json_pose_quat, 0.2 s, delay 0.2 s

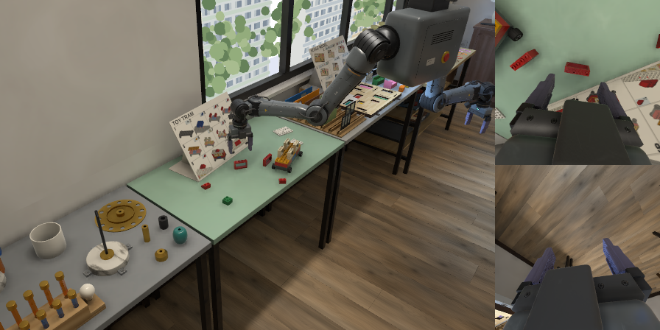R -55 -603 77, 0 0 -100, -97 26 0, 94. L 419 586 107, 0 -1 -100, 31 95 -1, 84. Base. Camera -943 1493 1080, 69 -48 -54, -57 -82 0
{"right": {"position": [-0.055, -0.603, 0.077], "rotation": [0.001, -0.608, 0.794, -0.001], "gripper": 0.094}, "left": {"position": [0.419, 0.586, 0.107], "rotation": [0.002, 0.155, 0.988, -0.004], "gripper": 0.084}, "base": [0.000, 0.000, 0.000]}

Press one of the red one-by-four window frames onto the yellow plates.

{"right": {"position": [-0.056, -0.603, 0.077]}, "left": {"position": [0.419, 0.585, 0.076], "rotation": [-0.002, 0.155, 0.988, -0.001]}}
